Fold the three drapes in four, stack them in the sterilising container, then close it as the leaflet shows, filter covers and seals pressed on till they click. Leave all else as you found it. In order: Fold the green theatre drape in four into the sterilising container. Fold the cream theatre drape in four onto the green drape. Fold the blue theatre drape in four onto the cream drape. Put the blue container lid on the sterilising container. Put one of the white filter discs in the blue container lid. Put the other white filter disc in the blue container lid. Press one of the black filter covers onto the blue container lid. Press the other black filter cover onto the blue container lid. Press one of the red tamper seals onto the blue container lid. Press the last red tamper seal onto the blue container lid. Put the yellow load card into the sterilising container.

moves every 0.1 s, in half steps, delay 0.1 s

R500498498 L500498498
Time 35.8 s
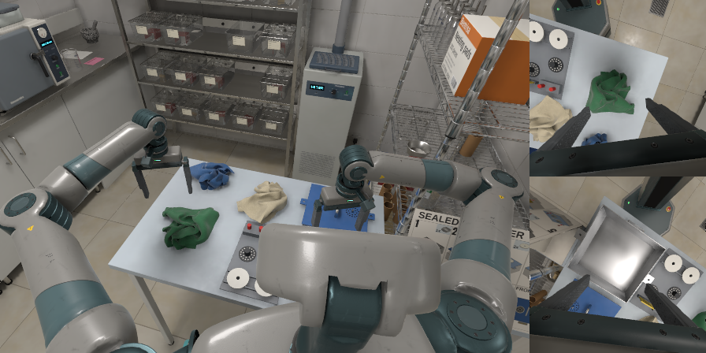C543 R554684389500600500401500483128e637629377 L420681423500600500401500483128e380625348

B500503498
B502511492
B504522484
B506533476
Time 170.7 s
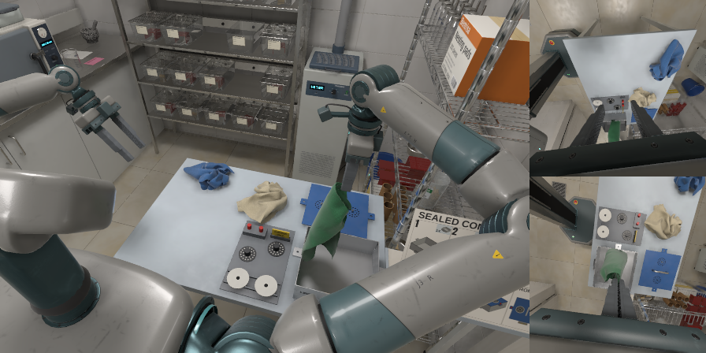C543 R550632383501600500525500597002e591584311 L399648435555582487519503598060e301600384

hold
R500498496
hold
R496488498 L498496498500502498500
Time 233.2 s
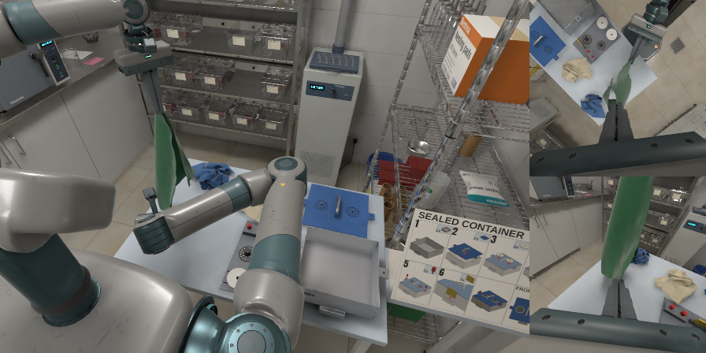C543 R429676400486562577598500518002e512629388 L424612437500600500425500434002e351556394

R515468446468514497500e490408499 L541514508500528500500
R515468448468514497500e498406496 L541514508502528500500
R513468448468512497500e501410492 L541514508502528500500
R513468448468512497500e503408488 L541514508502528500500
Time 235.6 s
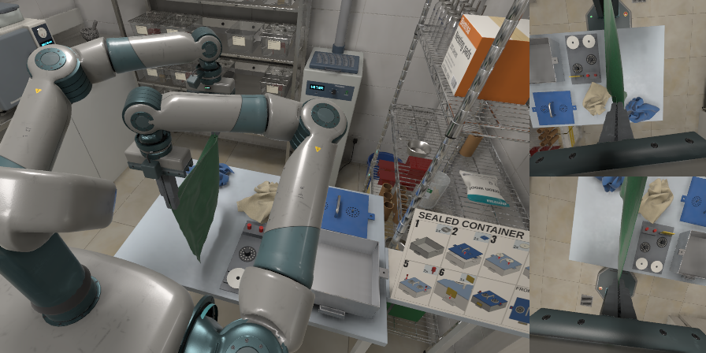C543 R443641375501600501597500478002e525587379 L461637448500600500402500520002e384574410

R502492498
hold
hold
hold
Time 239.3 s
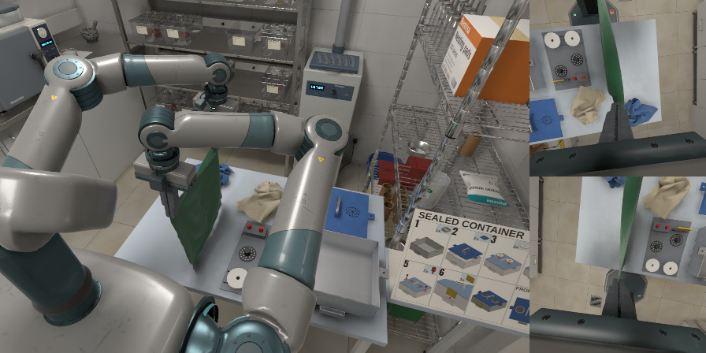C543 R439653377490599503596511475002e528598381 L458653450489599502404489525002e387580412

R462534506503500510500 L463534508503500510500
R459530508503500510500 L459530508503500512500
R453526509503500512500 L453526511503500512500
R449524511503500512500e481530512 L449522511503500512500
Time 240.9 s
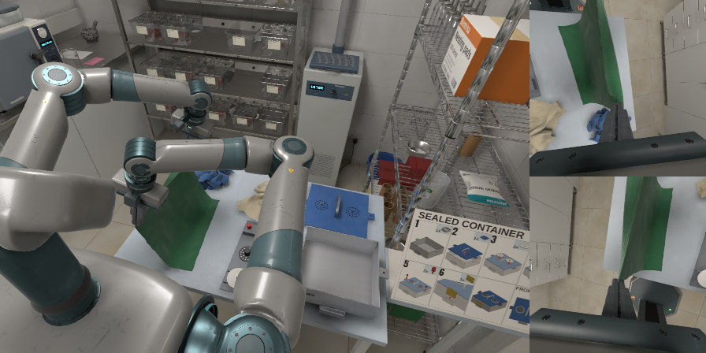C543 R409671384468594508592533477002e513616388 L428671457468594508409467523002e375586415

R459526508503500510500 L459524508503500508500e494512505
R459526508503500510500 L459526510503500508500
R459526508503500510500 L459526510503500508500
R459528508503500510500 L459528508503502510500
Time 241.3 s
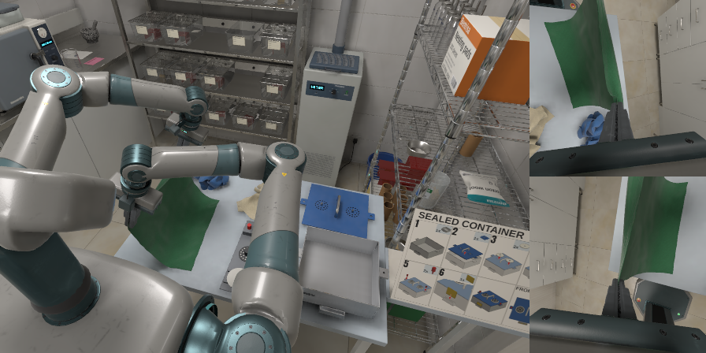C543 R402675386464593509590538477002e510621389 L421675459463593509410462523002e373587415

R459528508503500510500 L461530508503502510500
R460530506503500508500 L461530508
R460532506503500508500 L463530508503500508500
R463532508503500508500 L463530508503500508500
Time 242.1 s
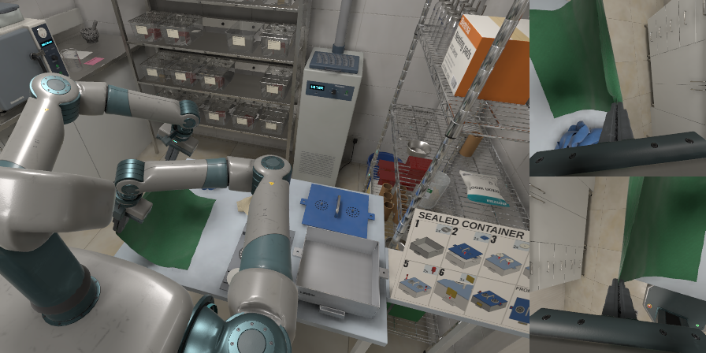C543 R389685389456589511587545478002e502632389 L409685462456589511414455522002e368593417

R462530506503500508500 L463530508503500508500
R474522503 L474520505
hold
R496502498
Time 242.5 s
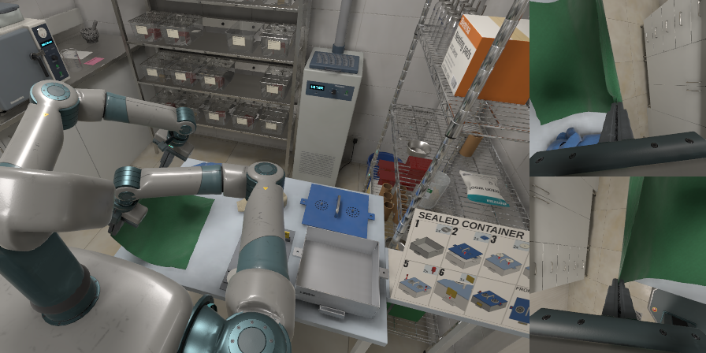C543 R383691391453587512585549478002e499637389 L402691464452587512416451522002e366598418

R500498498500500502500
hold
hold
hold
R516506494500500502500 L512506497502500502500
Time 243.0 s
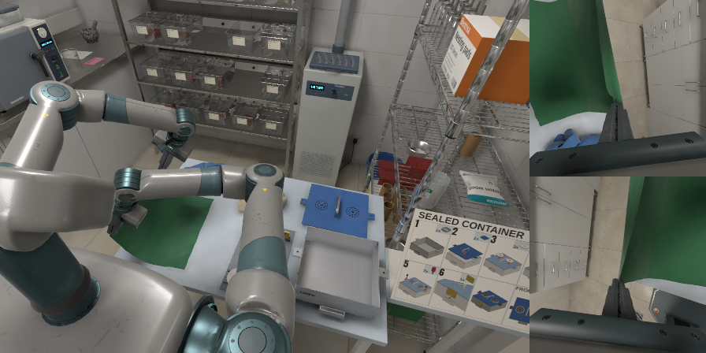C543 R382691391452587512584549479002e499638388 L401691464452587512416450522002e365598418

R529514493500500504500 L522514496
R541522490 L532520495502498504500
R545522492501498506500 L534522495502498504500
R545524492 L534522495503498506500
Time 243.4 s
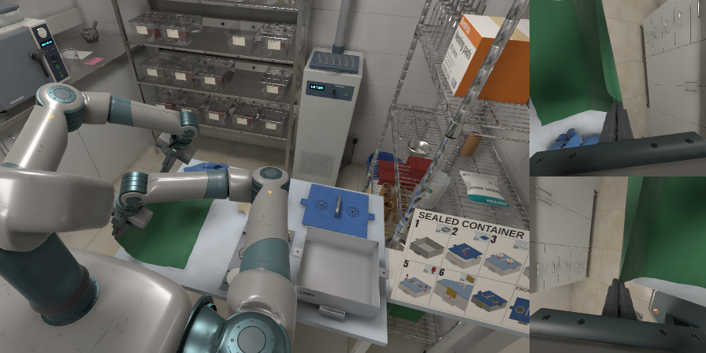C543 R386694391451586512583551479002e503640388 L404694464451586512416449521002e368600418

R545524490502496504500 L531524493
R545524490502498504500 L531524493502498504500
R545524490502498504500 L532524495502498504500
R543524492500498504500 L534524495
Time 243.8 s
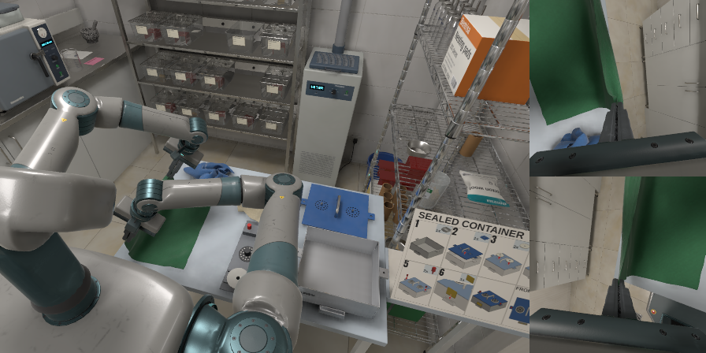C543 R393698390449585512583553480002e511644386 L409698463449585512417447519002e374603419

R541526492500498504500 L532524495500498504500
R539526492500496504500 L530524495500498504500
R537526492500496504500 L528524495502498504500
R539526492500498504500 L526526495502498504500e548524501
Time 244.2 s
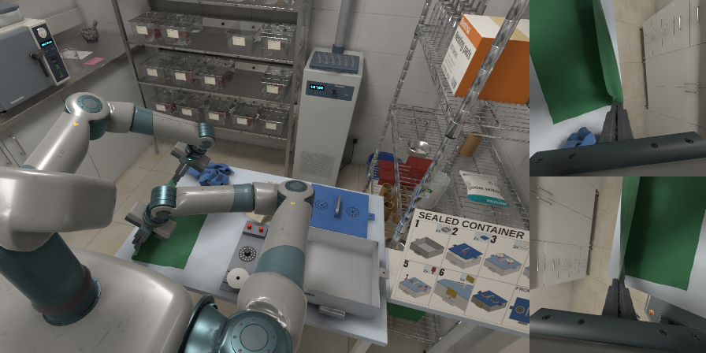C543 R400702389447584512582555482002e519647384 L414702463447584512418445518002e381607420

R539526492500498504500 L526526495
R539526492500498504500 L528526495502498504500
R537526492500498504500 L528526495
R537526492500498504500 L528526495502498504500
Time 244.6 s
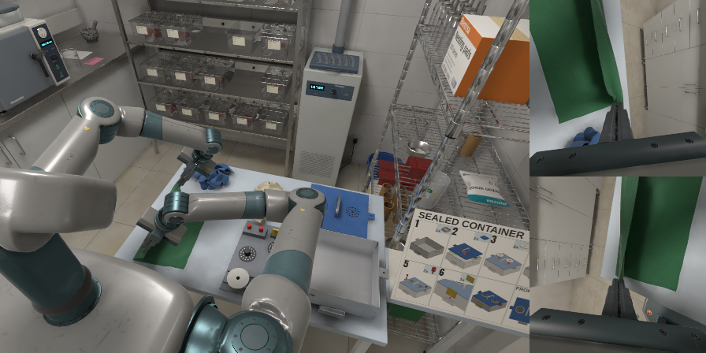C543 R406706388445583512581556483002e526651381 L418706463445583512419444517002e387610420

R537526492500498504500 L526526495
R535528493 L524526496500498504500
R534530495500498504500 L522530496
R532532495 L520532498500498504500
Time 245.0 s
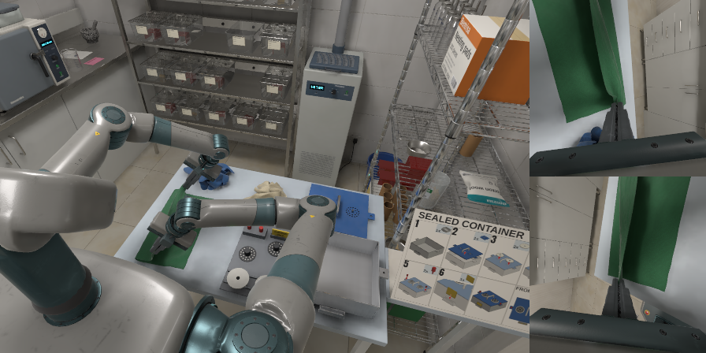C543 R412711388443581511580558483002e534654377 L422711462443582511420442516002e393614420

R532534495502496504500 L520532498502500504500
R531534493 L518532496502498504500
R531534493502496504500 L518532496502498504500
R529532493500498504500 L520532496502498504500
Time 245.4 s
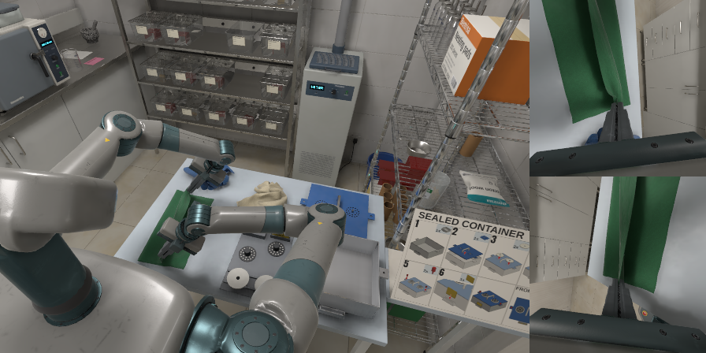C543 R417717387441580511579560485002e539658373 L425716462442580511421441515002e398620420

R530532495500498504500 L518534498
R530532495500498504500 L520532498502500504500
R530532495 L518532498
R522524496500498502500 L514522499
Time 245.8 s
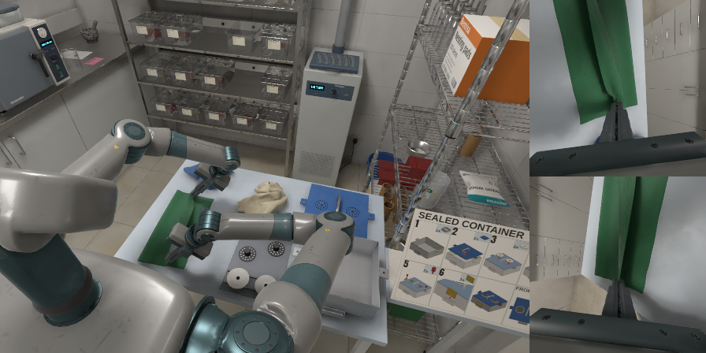C543 R422722387440579511578561486002e545661369 L428722462440579511422439514002e403625418

L506512497500500502500
hold
hold
hold
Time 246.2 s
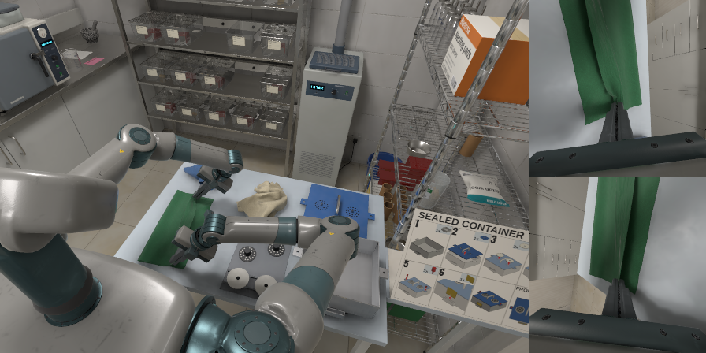C543 R424724387439579510578562487002e548662367 L430724462439579510423438514002e406629418

hold
R508500495 L510500497
R516504494 L516502496
L516502496502500500500
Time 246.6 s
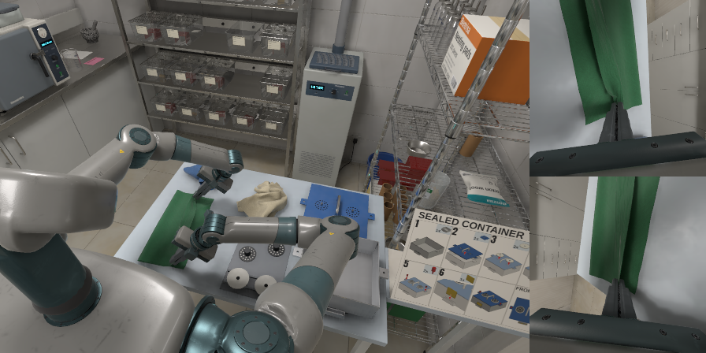C543 R424724387439579510578562487002e548662366 L430725462439579510423438514002e406629417

R510502495 L510502497
hold
hold
hold
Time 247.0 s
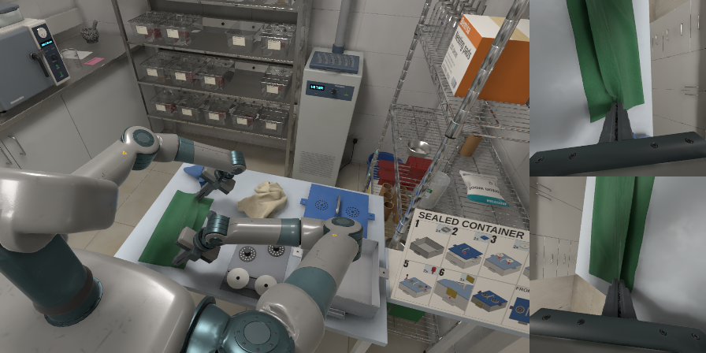C543 R426725386439579510577562487002e550662365 L432725461439579511423438513002e408630417

R500498496500500500518 L498498498500500500518
hold
R500498498
hold
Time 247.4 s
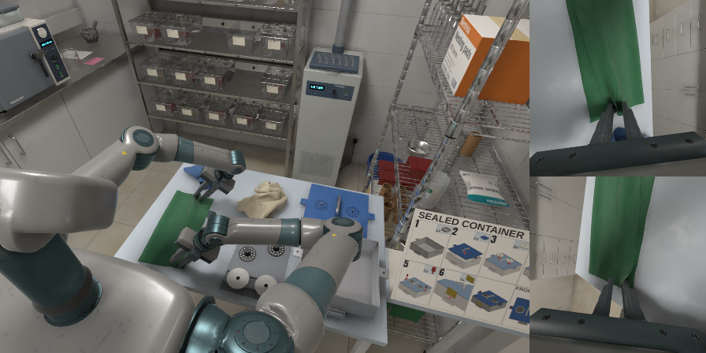C543 R426725386439579510578562487020e550662365 L432725462439579511423438513020e408630417

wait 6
R496500498
hold
hold
hold
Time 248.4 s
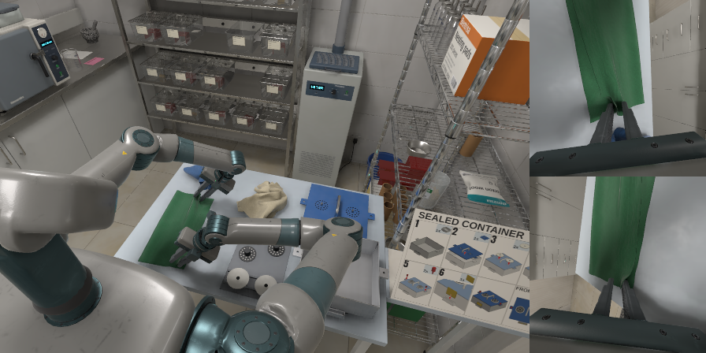C543 R426725386439579510577562487020e550662365 L432725462439579511423438513020e408630417

hold
R508484497 L508482497
R518470494 L516468494
R525456494 L525456494
R527452491 L527452491
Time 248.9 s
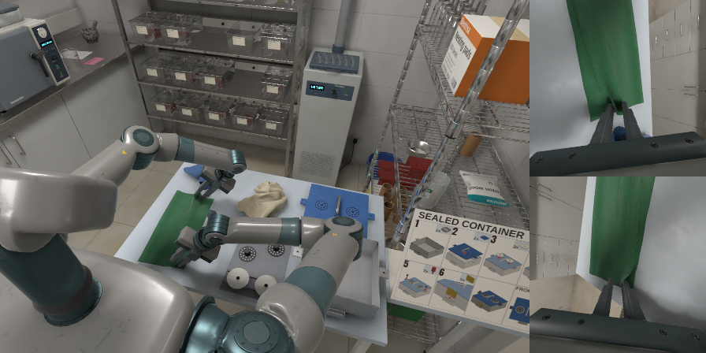C543 R427724386439579510578562487020e551661365 L433723462439579511423438513020e409629417

R527450493 L529450491
R525452494 L527452493
R518466494 L518466494
hold
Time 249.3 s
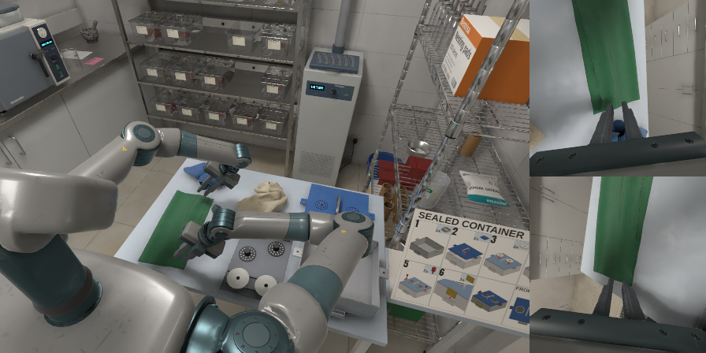C543 R431717385439579510577562487020e555655364 L437717461439579511422438513020e411625416

L502490498
hold
hold
hold
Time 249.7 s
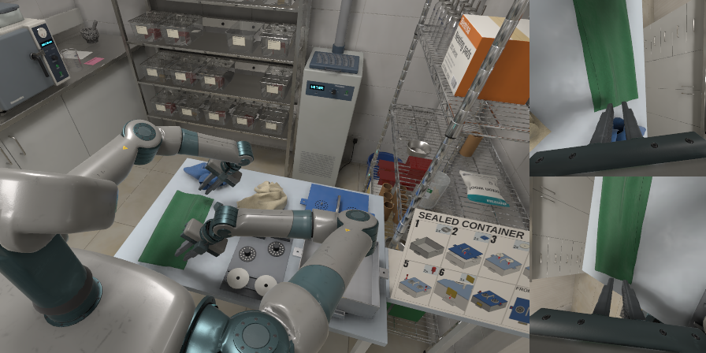C543 R432714385439579510577562487020e557654364 L439714460439579511423438513020e412624416

hold
R503494506496510498530 L485492493493510495530
R505490514490518497500 L471486491489522489500
R508486519485526495500 L459480488484530483500
R508484521481530494500 L454480484482534482500
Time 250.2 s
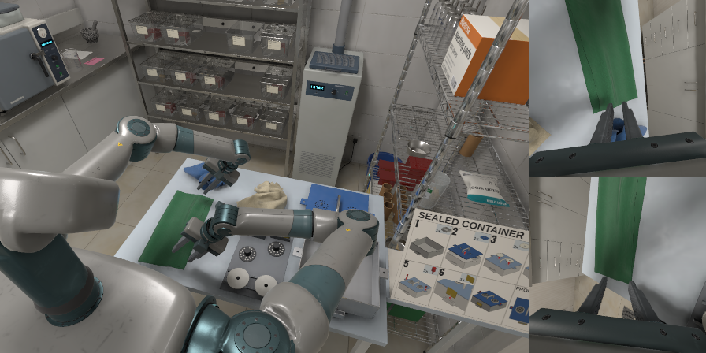C543 R433713386440579511577561480050e556653364 L437713460442581512422441520020e408622417

R508484521481530494500 L454478484480536480500e395456516
R510484521481530494500 L456478484480536480500e399460512
R512484521481530494500 L458476484480536480500
R512484521483532492500 L456476482480536482500
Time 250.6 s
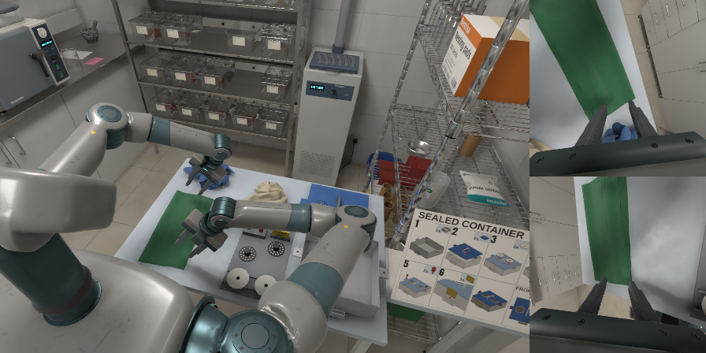C543 R435711390445582512574555462050e555651366 L430710458454588514422453541050e391614420

R512484521483532492500 L456476482480536482500
R510484521483530492500 L456476482480536482500
R510484521481530494500 L458476482482536480500
R510484521481530494500 L458478482482536480500
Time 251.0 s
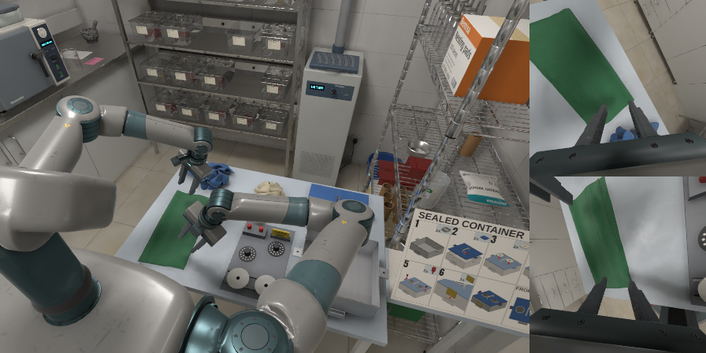C543 R437708394451586513568548445050e553649368 L423706455466593512428466561050e374609420

R512484521481530494500 L458478482482536480500
R512484521483530494500 L458476482480536482500
R512484519483530494500 L456474480480536482500
R510486521483532494500 L458478478482536482500e415498478
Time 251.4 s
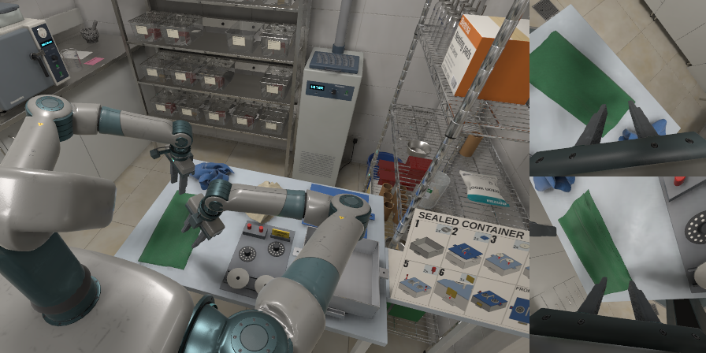C543 R438706398455589512559539429050e551646370 L416703453479597508440480577050e358608418

R507494527481536494500 L463492471486538479500e415506476
R501504536482540496500 L470508463492540479500e415516474
R496514543480542496500 L476520456496542476500e415524472
R494518545480542496500 L479526454498542476500e417528470
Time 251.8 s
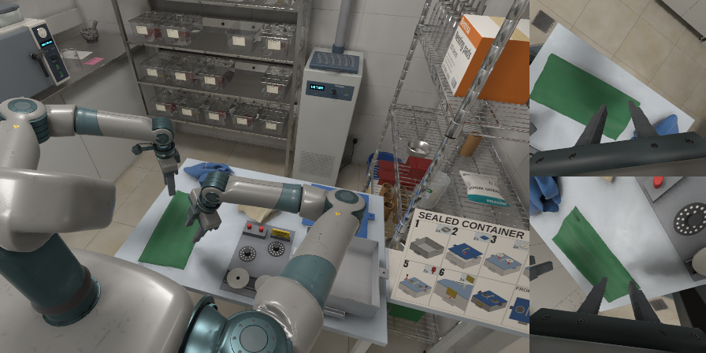C543 R439706402460591511545529415050e548644372 L410702449491599504456492589050e344608414

R493518547480544496500 L479528454497542474500e420528468
R493518547482544496500 L481526452497542474500e422534465
R495518547482544496500 L481526450497542474500e422532461
R494518545482544496500 L481526450500542476500
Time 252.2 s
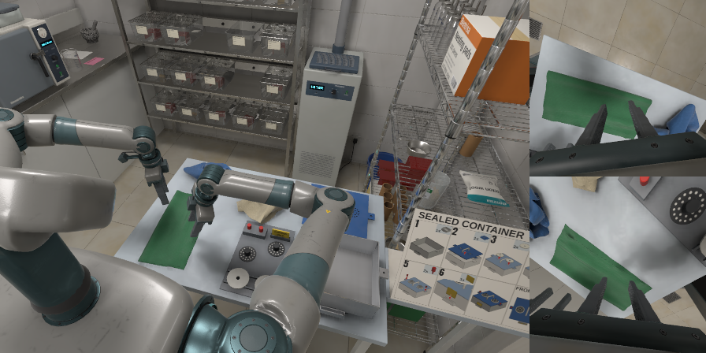C543 R438709410465593509523518404050e542646375 L407707442506600503477498597050e330612409

R494518545482544496500 L479528450500542476500
R494518545482544496500 L479526450500542476500
R495518547482544496500 L479526450497542474500
R492518543482542498500 L479524452498540476500
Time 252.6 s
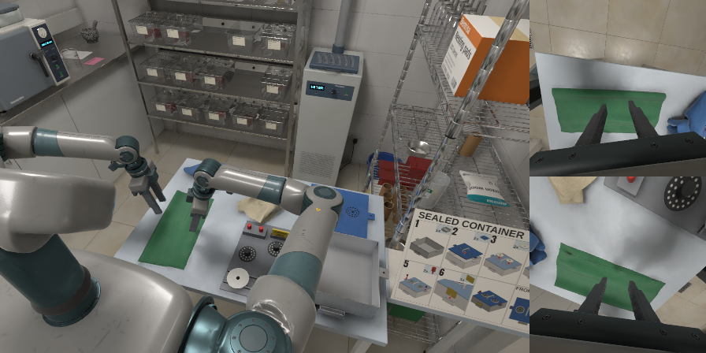C543 R437712418469595507500507400050e536647378 L403711434519598500501500600050e318617402

R495512531488530497500 L487516465498528482500
L494508478
hold
hold
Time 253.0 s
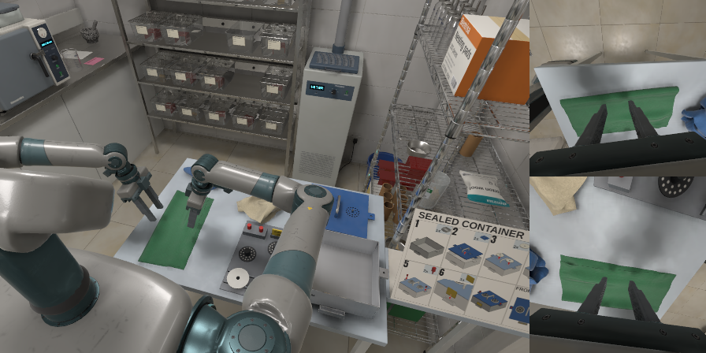C543 R436714423472596504485500401050e531648380 L401714429528596496515500599050e310622396

hold
hold
hold
R502522498500502502500 L502520498500502500500
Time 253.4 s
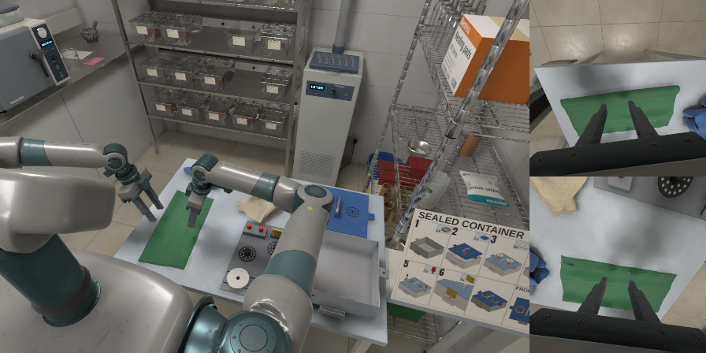C543 R436714423472596505484500401050e530648380 L401714429529596495516500599050e310622396

R504544498 L506544499
R504564498500504502500e497534490 L510564499500504500500
R504566500 L510566501500504500500
R504548498 L508548501
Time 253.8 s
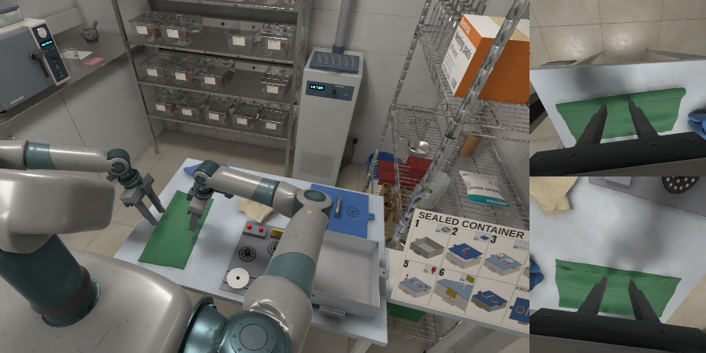C543 R436720423471596505483500401050e531651379 L402720429529596495517500599050e311624397

R502526496
L502508498
hold
hold
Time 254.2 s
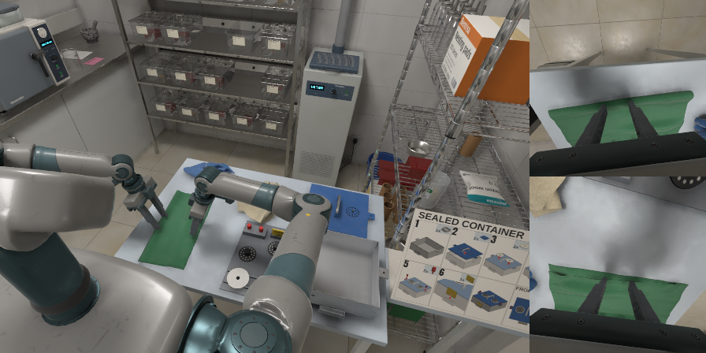C543 R436726423471595505482500402050e530654378 L403726429529596494518500598050e313627399

hold
L502498498
hold
R504498498 L504496500
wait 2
L504498498
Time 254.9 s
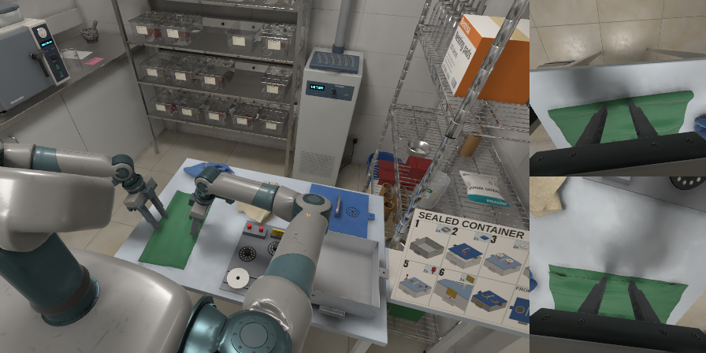C543 R436726423471596505482500402050e530654378 L403726429529596494518500598050e313627399

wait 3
R500498498
R500502498 L502500498
R498504498 L502502498
R498506498 L502502498
R498506498 L502502498
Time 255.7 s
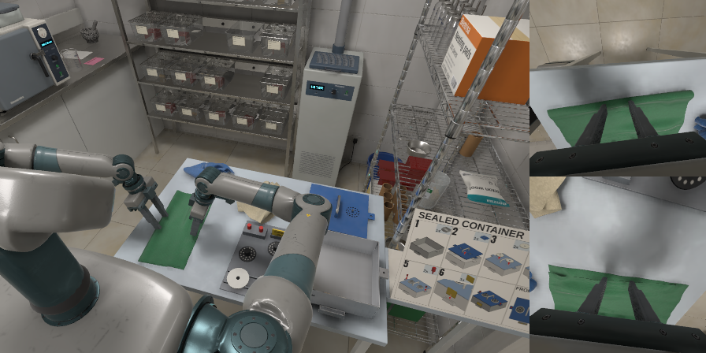C543 R436727423471596505482500402050e530654378 L403726429529596495518500598050e314627399

R500506498
R500506498 L502500498
R500506498 L504500498
R498506496 L504502496
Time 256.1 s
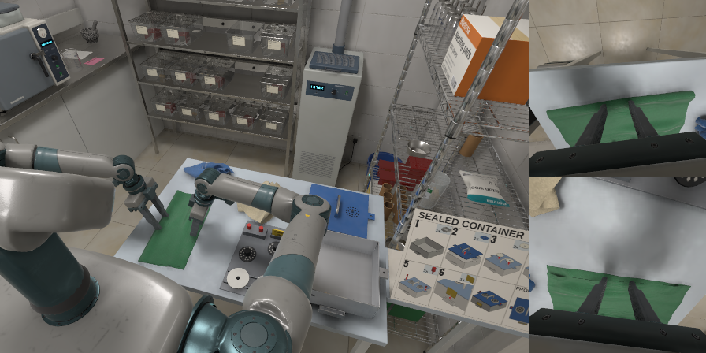C543 R436728423471596505482500402050e530655378 L403727429529596494518500598050e314628399

R498506496
R498508496
hold
hold
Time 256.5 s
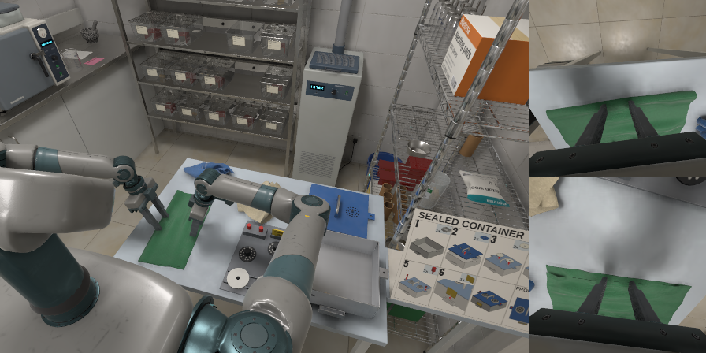C543 R436728423471595506482500402050e529655378 L404727429529596495518500598050e314628399

R500506498 L502500500
L502502500
hold
R502504496 L502502498
L502504498
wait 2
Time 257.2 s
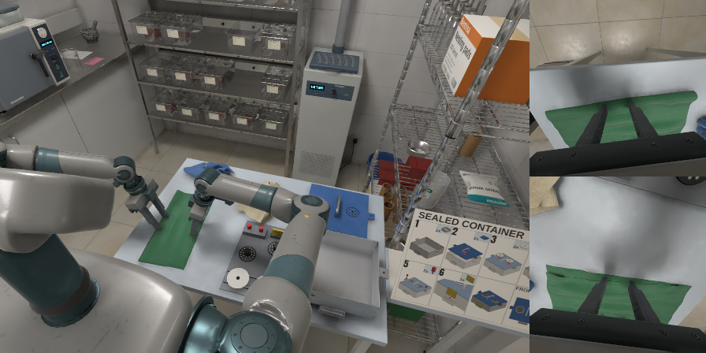C543 R436728423471596505482500402050e529656378 L404728429529596495518500598050e314628400

hold
R500504498500500500493 L502504498500500500493
hold
R500506498500500500493 L502504498500500500493
hold
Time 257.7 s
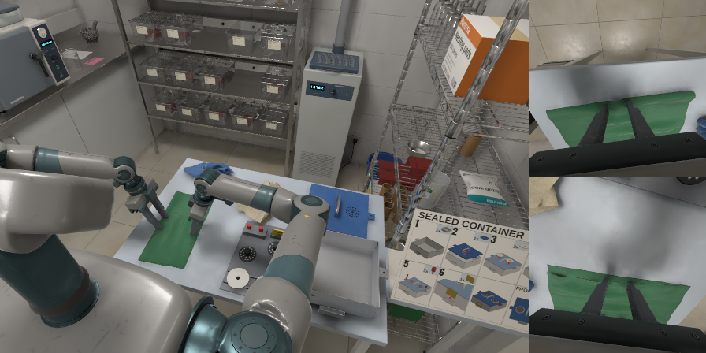C543 R436728423471595506482500402043e529656378 L404728429529596495518500598043e314628400

R502504498500500500493 L502504498500500500493
hold
R502504498500500500493 L502504498500500500493
R502506498
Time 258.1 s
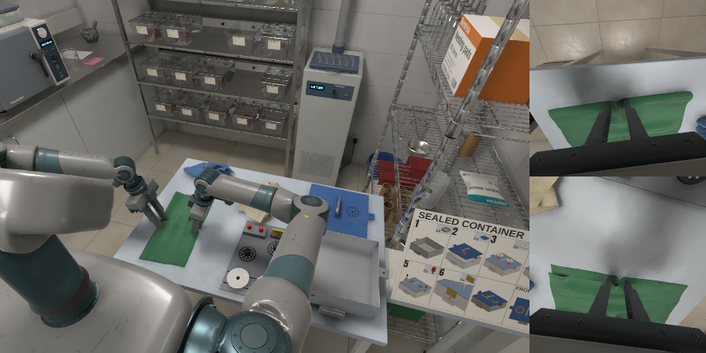C543 R435728423471595505482500402022e529656378 L404728429529596495518500598024e314628400

R502506498500500500493 L502504496500500500493
hold
R502504498500500500494 L500504496500500500493
hold
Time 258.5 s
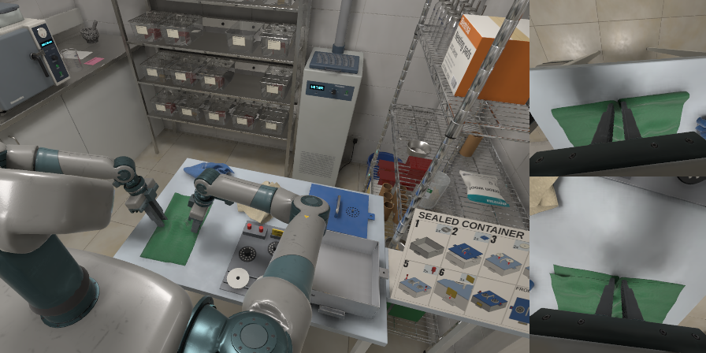C543 R435728423471595505482500402008e529656378 L404728429529596495518500598010e314629400

R502506498500500500497 L500506498500500500497
hold
R504504498500500498497 L500504498498500502497
hold
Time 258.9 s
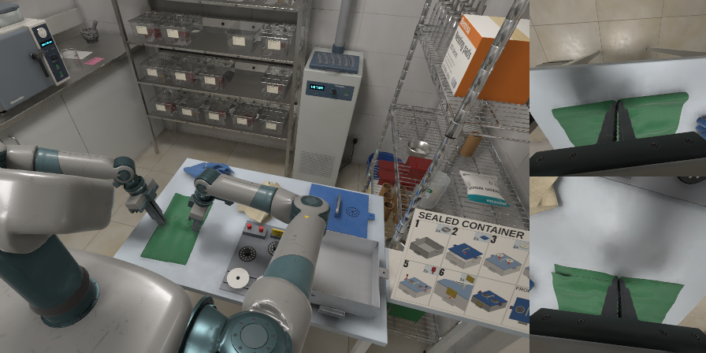C543 R435728423470595506482500402002e529656378 L404728429529595495518500598003e314629399

R502506498
R502506498500502500504 L500506496500500500500
hold
L500504496500500500504
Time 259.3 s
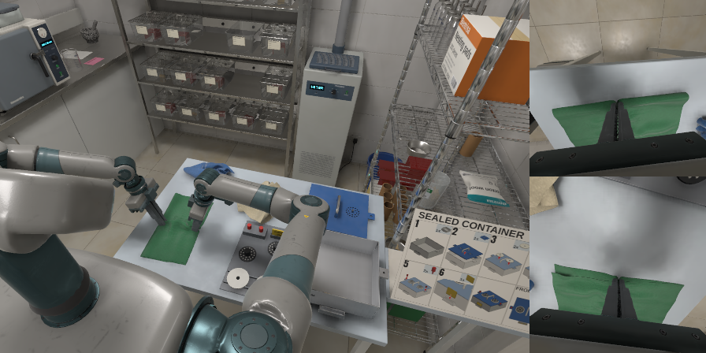C543 R435728423471596506482500402003e529656378 L404728429529596494518500598003e315629400

R504504498
hold
R504506498 L502506496
hold
hold
L500504496
hold
L500506496
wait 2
R502492498 L500492496
R504480498 L500480496
